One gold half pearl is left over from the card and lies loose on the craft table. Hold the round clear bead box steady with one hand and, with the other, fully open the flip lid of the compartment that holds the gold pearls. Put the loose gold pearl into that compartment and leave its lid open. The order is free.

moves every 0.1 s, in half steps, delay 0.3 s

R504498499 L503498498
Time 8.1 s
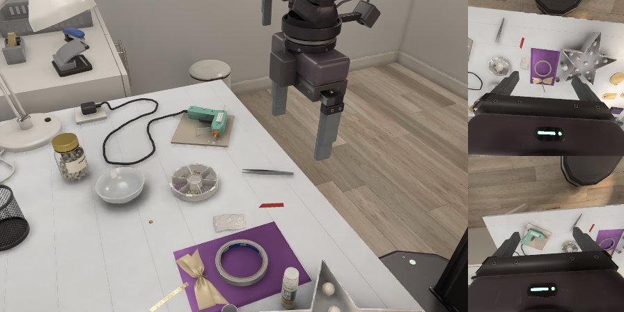C538 R527578459500600500538500408110e591488494 L525579357500600500538500408110e599483332

hold
R500500500498500501500
R500502503496502501500
R498504504493504500500
R496508505488504501500e500524517
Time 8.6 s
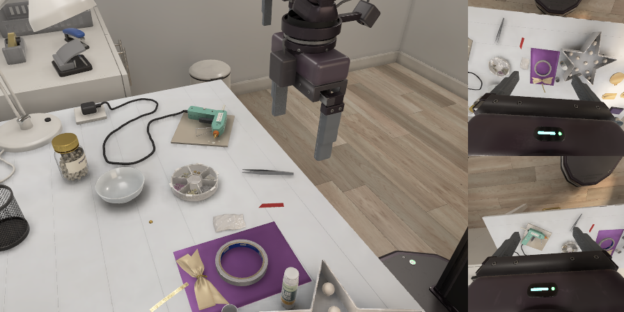C538 R527578460500600499538499408110e591489494 L525578357500600500538500408110e599483332

R496512505487504502500e502534523
R495516506486506500500e500540524
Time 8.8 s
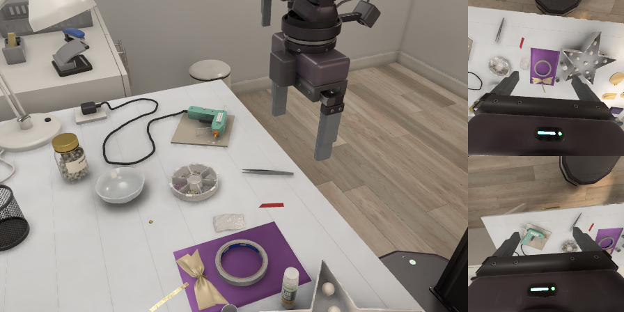C538 R527579460500600497537497407110e592490495 L525578357500600500538500408110e600483332

R492520503483506500500e497546524
R490526497478504501500e497552524
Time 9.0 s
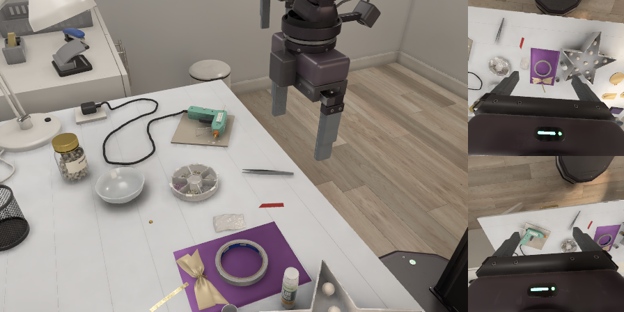C538 R526581461500600491536492407110e593493498 L525578357500600500538500408110e599482332

R490532492477502502500e494558523
R488536486476500500500e488564521
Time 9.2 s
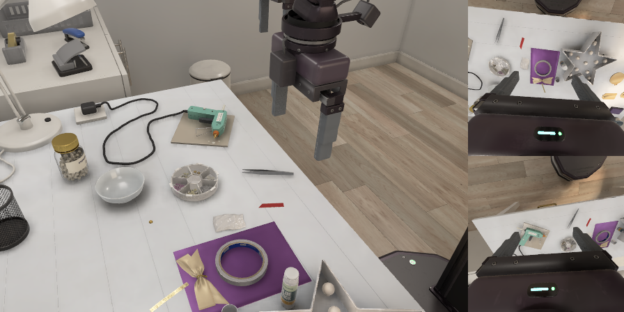C538 R525582461500599487534487407110e593496499 L525579357500600500538500408110e599483332

R487542478477500499500e484570519
R486546466477498499500e478574513 L503500500
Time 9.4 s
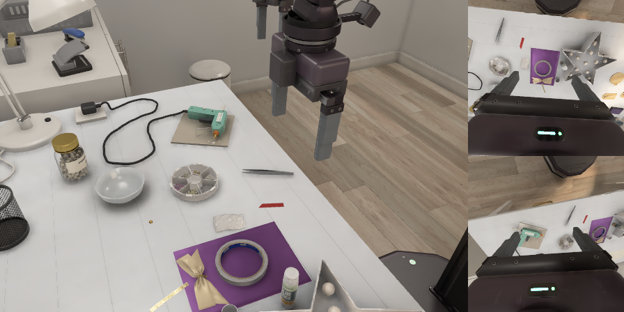C538 R523586461499598478533479408110e593501502 L525579357500600500538500408110e599483332

R485548454474494498500e470576506
R484548443474490498500e461574496
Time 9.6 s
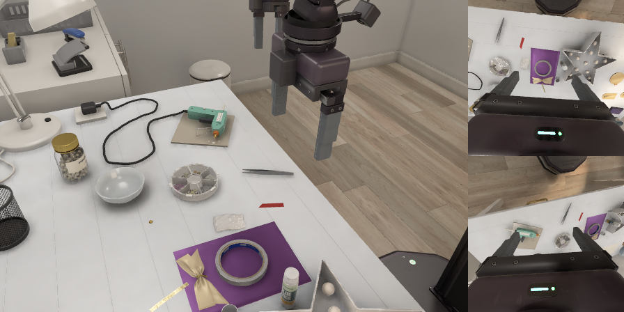C538 R521592458500594467533469411110e592512506 L525579357500600500538500408110e599483332

R482546432478486501500e450572489
R480544423481482501500
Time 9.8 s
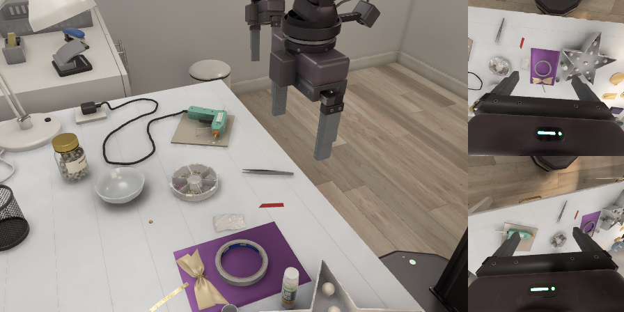C538 R519597454501590457534460415110e589520507 L525579357500600500538500408110e599483332

R479540415482478503500e438562471
R481538411488476504500e434548461
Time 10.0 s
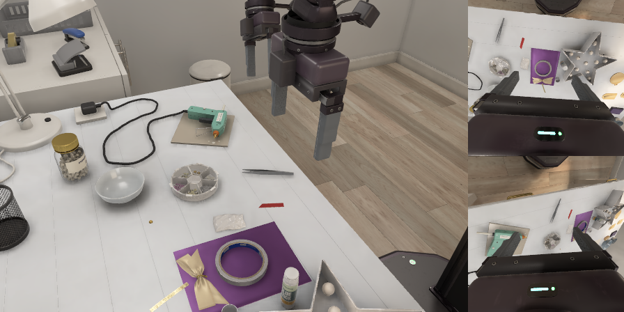C538 R517603446504586450538452421110e584527506 L525579357500600500538500408110e600483332

R479528407492474506500e427534451
R477518408494472509500e428522446
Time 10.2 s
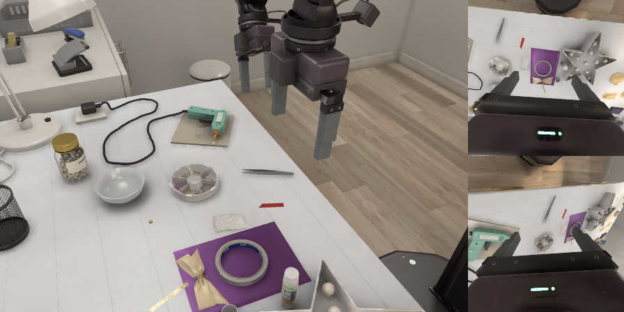C538 R515606440507584446543448426110e581531504 L525579357500600500538500408110e599483332

R478514413500470510500e432508438
R476510421504470512500e431496434
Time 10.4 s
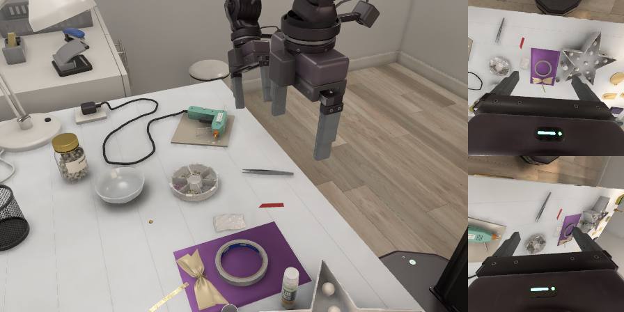C538 R511611427513581443553446435110e570538497 L525579357500600500538500408110e599483332

R473506434509468516500e433484430
R472502449513468518500e443470430
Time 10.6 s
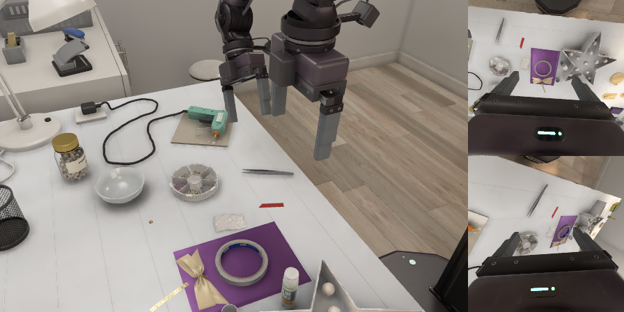C538 R509613417516581444562447442110e562539491 L525579357500600500539500408110e600483332

R469498466515468518500e450466430
R468498483518468519500e457462432
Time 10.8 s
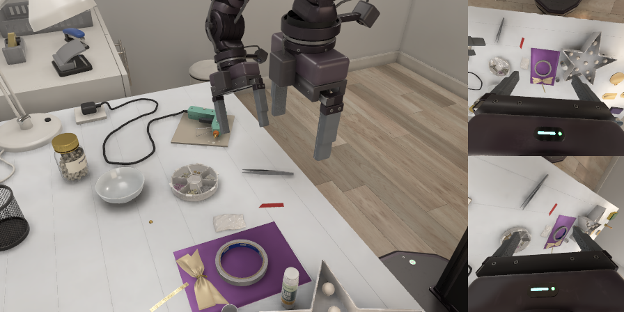C538 R505614409519584448572453449110e555537483 L525579357500600500539500408110e600483332

R467498499520470518500e466458434
R464494511522474517500e472456439
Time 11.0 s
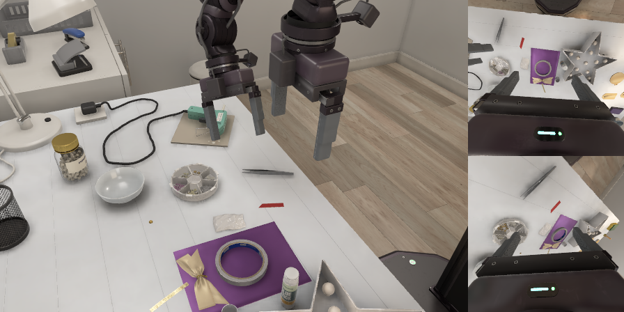C538 R502614406519587453579458454110e552535480 L525579357500600500539500408110e600482332

R462490522524476517500e479456442
R462484529523478516500e484460445
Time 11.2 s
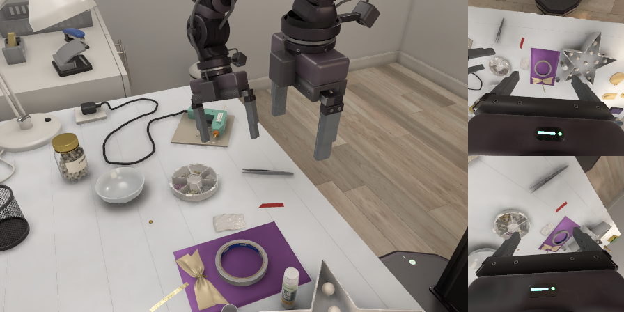C538 R497614405517592464588469464110e546528470 L525578357500600500539500408110e600482332

R461478532520480515500e489462454
R464474533520484515500e493466459
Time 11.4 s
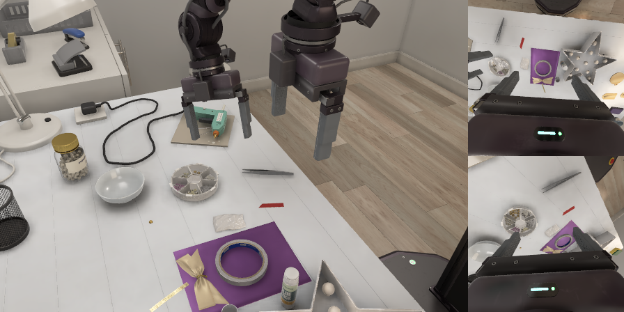C538 R494614407515595472592476469110e545526467 L525579357500600500538500408110e600483332

R466472531519486513500e495472462
R469472529515488511500e495478465
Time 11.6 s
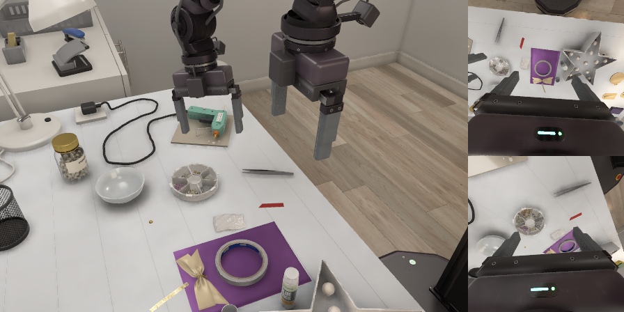C538 R489612410512597481595484475110e543521461 L525578357500600500538500408110e600482332

R473472524514490510500e498484472 L503498498
R481476518510492508500e496484471
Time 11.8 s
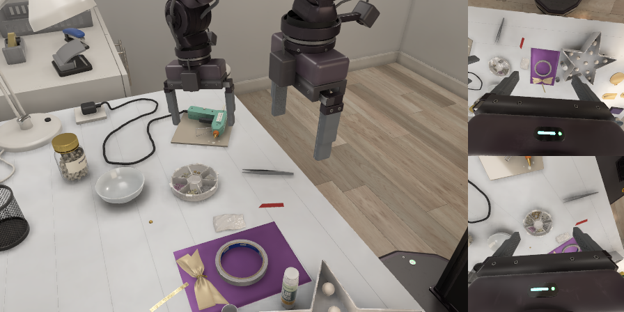C538 R484608415506599491598492481110e543515456 L525579357500600500538500408110e600483332

R488482514508494504500
R493486507505498504500
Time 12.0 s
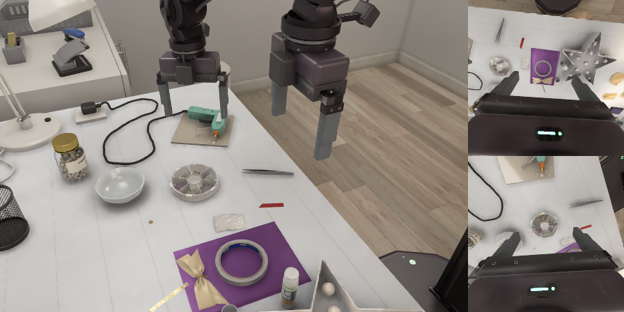C538 R481606417504600495599496484110e543514455 L525579357500600500538500408110e600482332

R500494503502500503500
hold
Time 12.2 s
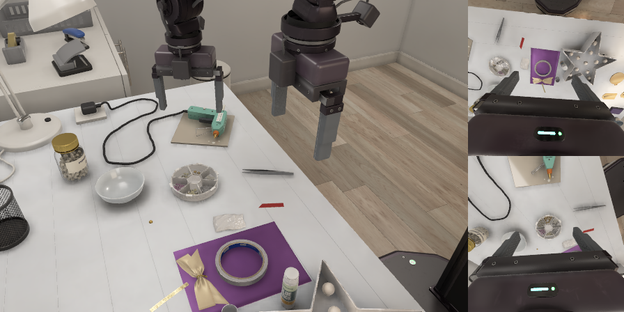C538 R479604419502600498599498487110e543511453 L525579357500600500538500408110e600482332

hold
hold
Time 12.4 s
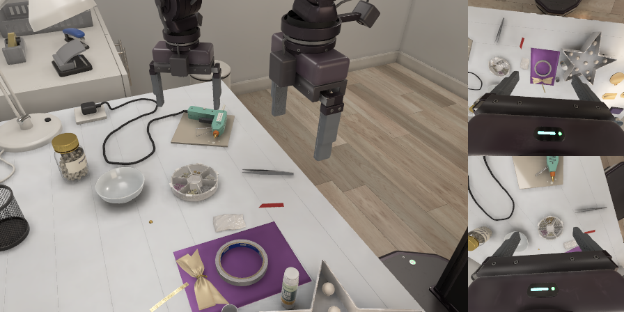C538 R478603420500600500599500487110e543510452 L525579357500600500538500408110e600482332

hold
R504496499
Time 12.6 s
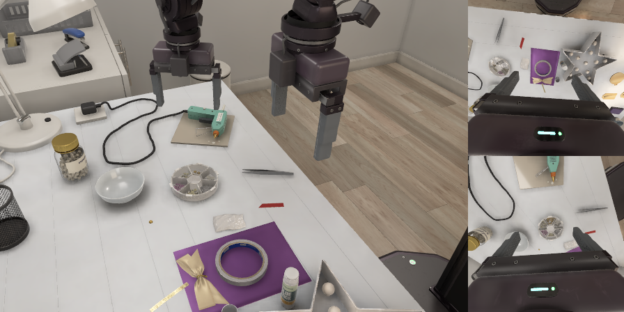C538 R478603420500600500599500487110e543510452 L525579357500600500538500408110e600482332

R506496498
R506496498
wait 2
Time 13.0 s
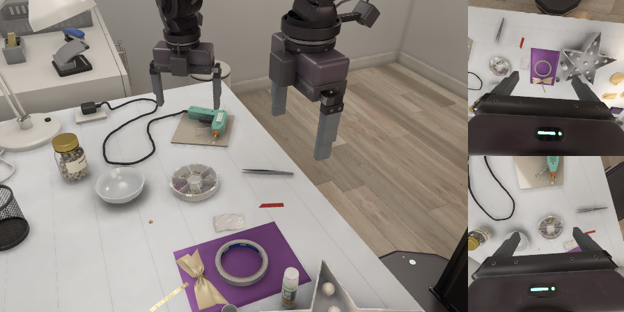C538 R478603420500600500599500487110e543510452 L525579357500600500538500408110e600482332

R504498499
hold
R504506499e496514491 L504508499e495516503
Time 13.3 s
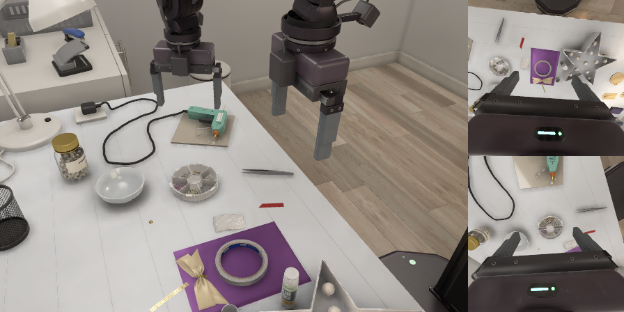C538 R478603420500600500599500487110e543510452 L525579357500600500538500408110e600482332

R504522499e496530491 L504524499e495530503
R504538499e496542491 L503538498e494544502
R503548500e496548491 L502548499e491550501
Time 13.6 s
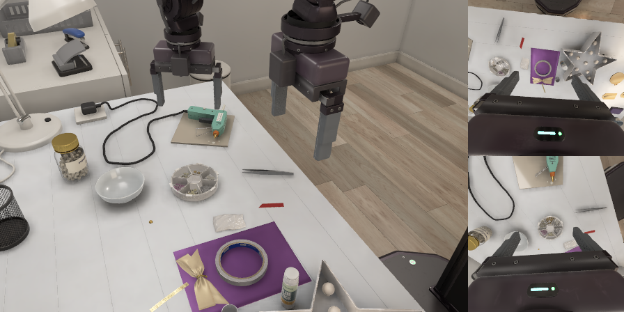C538 R478603420500600500599500487110e543510452 L525579357500600500539500408110e600482332

R503546500e496548491 L502546499e492548503
R503538500e496544491 L504538499e495544503
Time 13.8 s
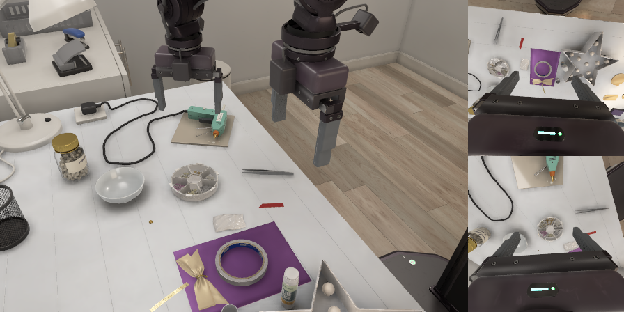C538 R478608420500600500599500487110e543515452 L525584357500600500538500408110e599487332

R504534499e496544491 L504536499e497544502
R504534499e496544491 L504536499e497546502
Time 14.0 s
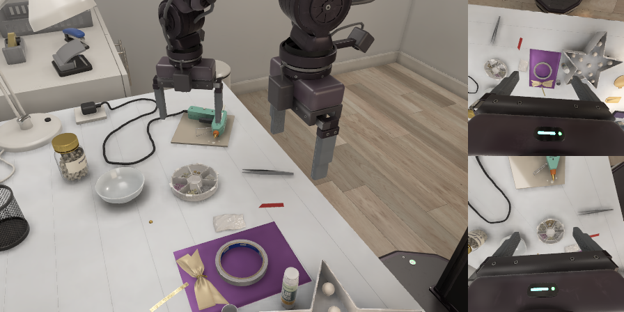C538 R478614420500600500599500487110e543520452 L525590357500600500538500408110e599492332

R504532499e498542490 L503532498e497544502
R503520498e499532491 L503518498e500534503
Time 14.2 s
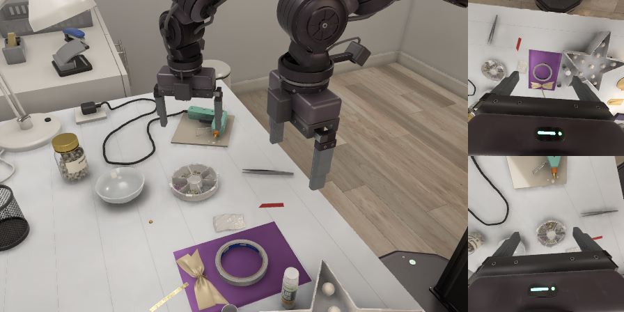C538 R478617420500600500599500487110e543522452 L525593357500600500538500408110e599494332

hold
hold
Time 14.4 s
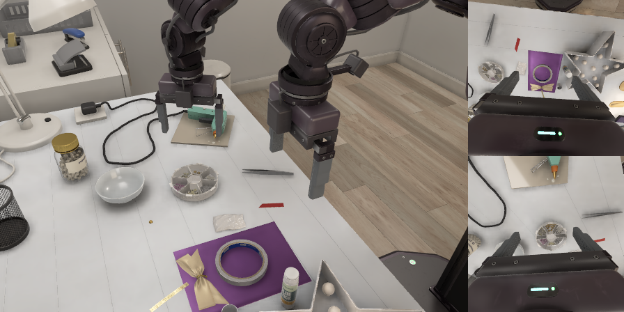C538 R478622420500600500599500487110e543529452 L525598357500600500538500408110e599501332

hold
R503500500
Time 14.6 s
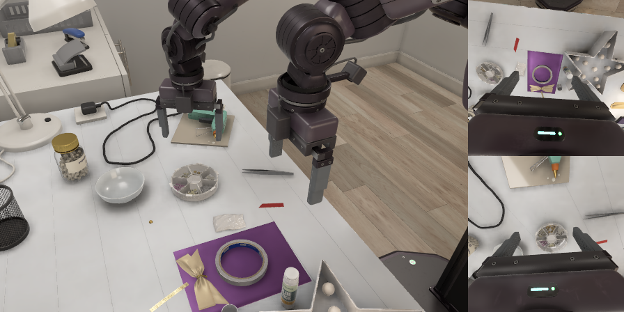C538 R478623420500600500599500487110e543530452 L525598357500600500539500408110e600502332

L502502499
L500502503503496500495
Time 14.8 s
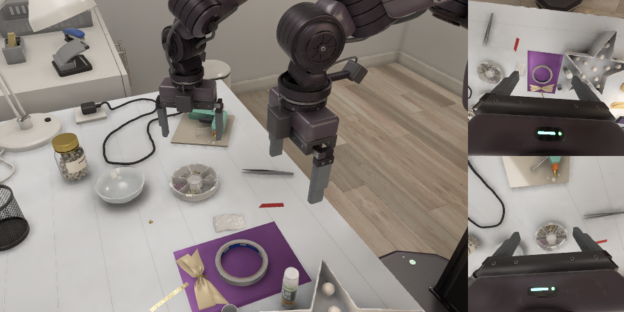C538 R478622420500600500599500487110e543530452 L525598357500600500539500408110e600502332

L494506509509488499500
L487510519515478497484
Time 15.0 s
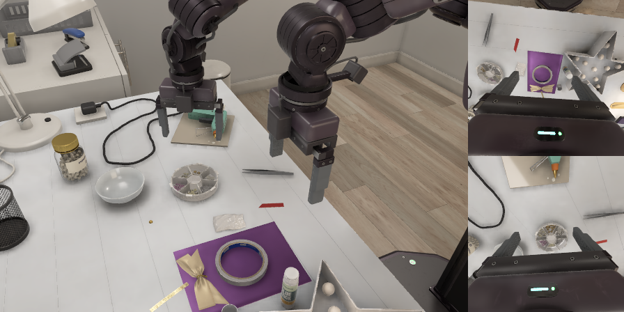C538 R478623420500600500599500487110e543530452 L525599357500600500539500408110e600502332

L477516531524466496500
L470520538530458494473
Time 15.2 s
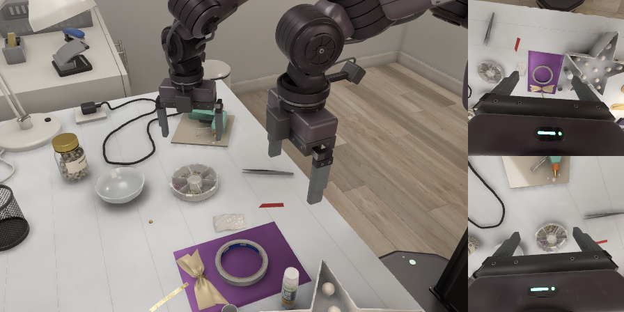C538 R478623420500600500599500487110e543530452 L524599358501600503542502409110e599504331

L467522540533456494500
L466522541533454494482
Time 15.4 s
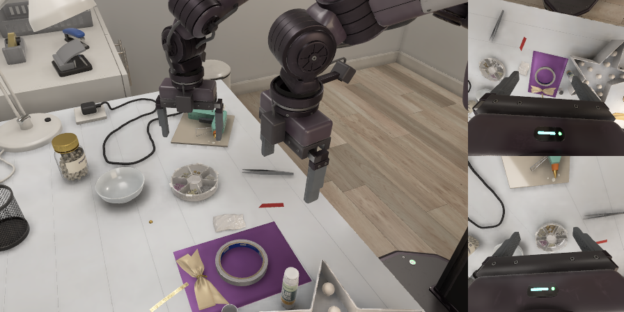C538 R478623420500600500599500487110e543530452 L521601362502599511554509416103e596508328

L466520541534452493500
L463520541535452495488
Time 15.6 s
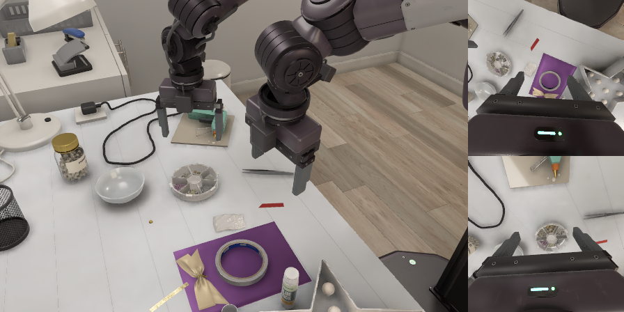C538 R478623420500600500599500487110e543530452 L517604366501597524567517428083e592514323

L463520541534452496500
L463520541533454494489
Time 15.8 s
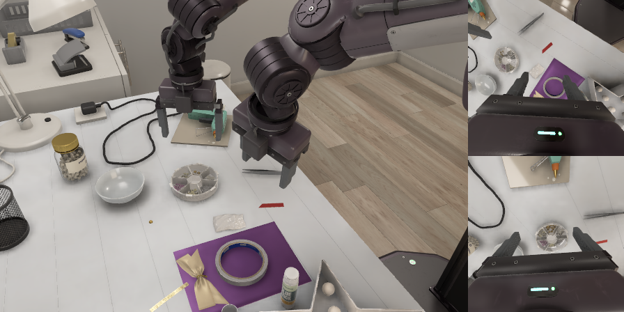C538 R478623420500600500599500487110e543530452 L513606371499593536580523444071e589521319

L462518539534454493500
L460520538534452493488
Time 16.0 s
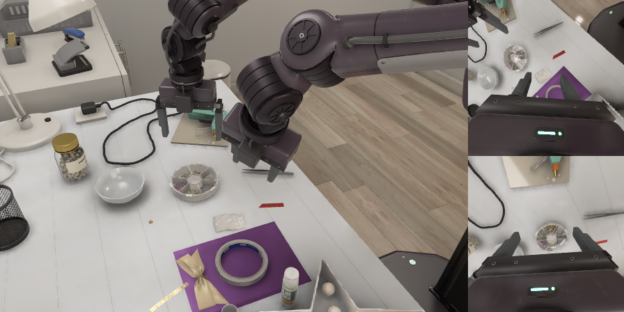C538 R478623420500600500599500487110e543530453 L509609376493588547589527463059e588528315

L462520539533452494500
R504502499500500500484 L460518538534452496488
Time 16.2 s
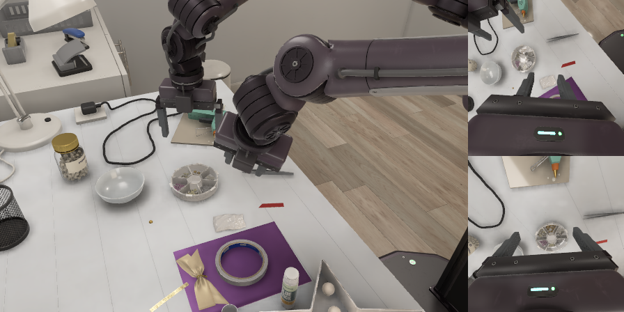C538 R478623420500600500599500487110e543530453 L504611380487582556595527483048e586535312

R507512500 L460516538534454496500
R509522499500500500466e493524497 L459518536533454494489
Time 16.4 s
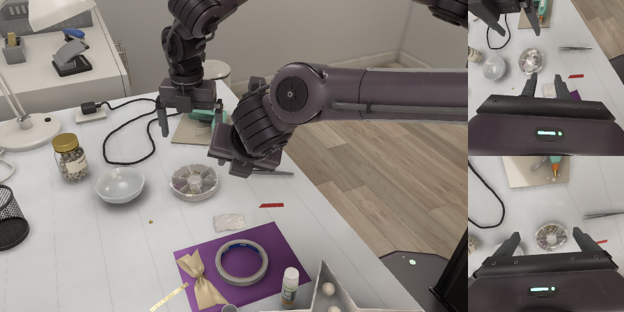C538 R478623420500600500599500487110e543530453 L499614385478575563597525505035e586543310

R507526500e492532499 L459520536533452494500
R508528501500500500460e492532499 L459524536533454494488
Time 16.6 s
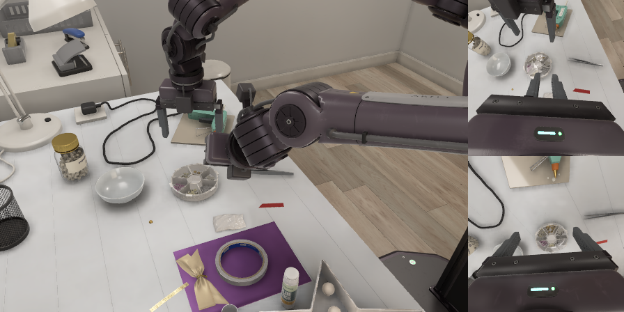C538 R479624420500600500599500487110e543531453 L494616389468567567595521525023e585550309

R510528500500500500460 L458532537531456495500
R510528500500500500460 L462544536525464497500
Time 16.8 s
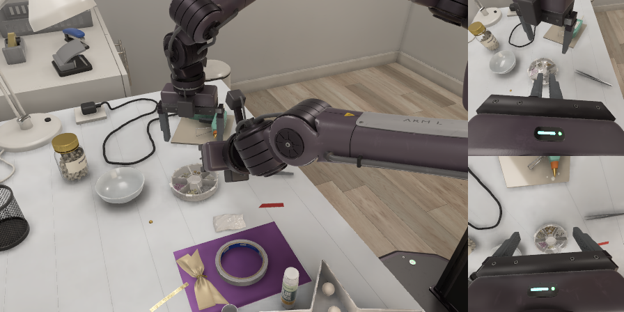C538 R479627420500600500599500487097e543534454 L489618393457560568589514544012e586558310

R509526499500500500470e494526495 L470552531514480500500
R507526500501500502470e494526495 L478550525507492500500
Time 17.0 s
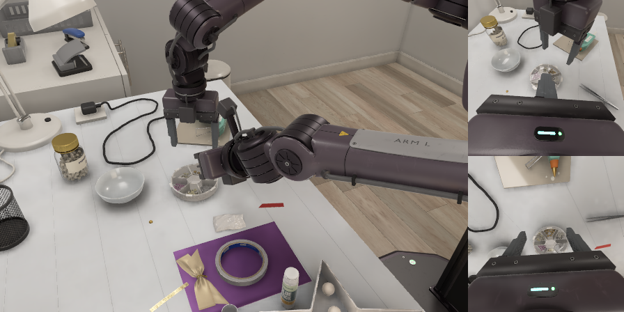C538 R480631420500600500599500487069e542536455 L484622397447553566580505560000e586566313

R507524500e495524496 L488542518
R507516500e495518493 L495528511
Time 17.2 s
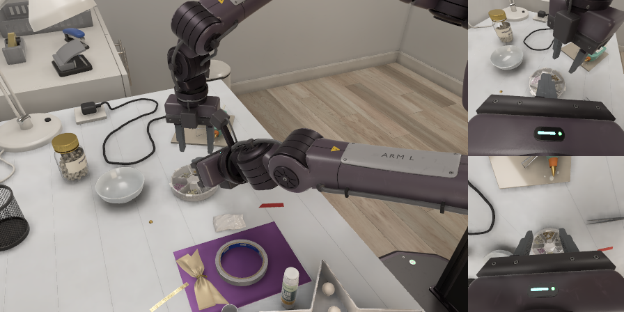C538 R480634420500600500599500487040e542538455 L480628400442549565574500567000e586572320

R504506499
L504498499
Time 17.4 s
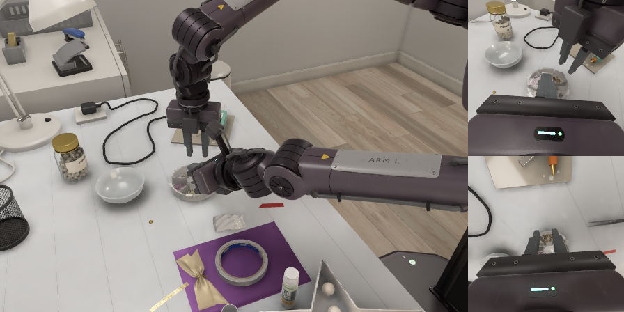C538 R481637420500600500599500487024e542540456 L478633403441548565574499568000e586575327

hold
hold
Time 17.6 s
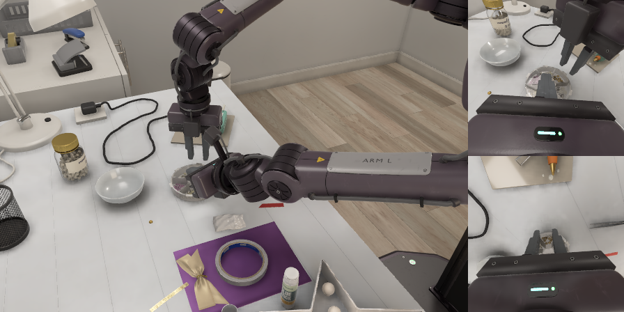C538 R481638420500600500599500487024e542541456 L478635403441548565574499568000e586575329

hold
hold
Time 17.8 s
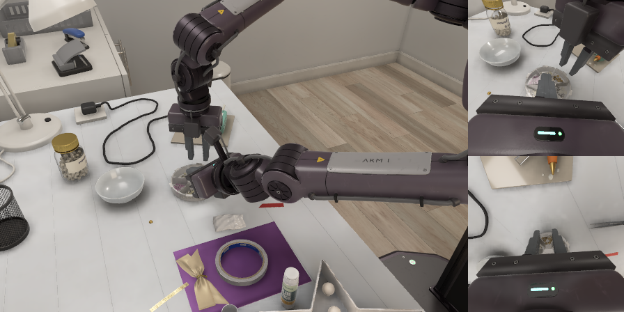C538 R481638420500600500599500487024e542541456 L478635403441548565574500568000e586575329

L507494500
R503498500 L509494499
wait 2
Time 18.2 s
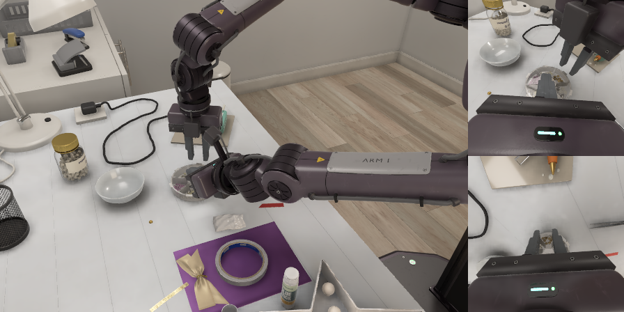C538 R481638420500600500599500487024e542541456 L478635403441548565574500568000e586575329

hold
R504504499 L507508500
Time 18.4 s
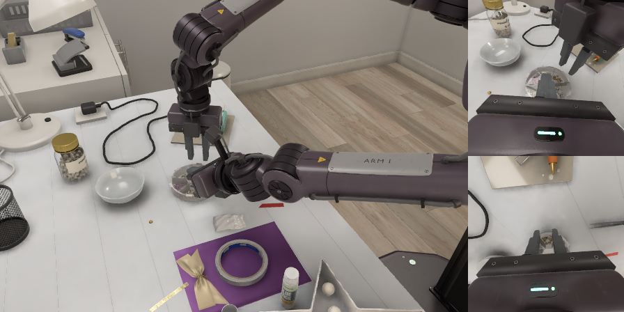C538 R481638420500600500599500487024e542541456 L478635403441549564574500568000e586575328

R507510500 L509518499498500501500
R507512500 L508522497
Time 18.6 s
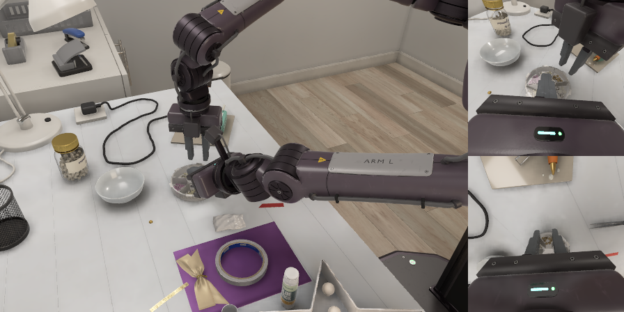C538 R481638420500600500599500487024e542541456 L478635403441548565574500568000e586575328

R504510499500498500500 L507520495
R504506499 L508520494
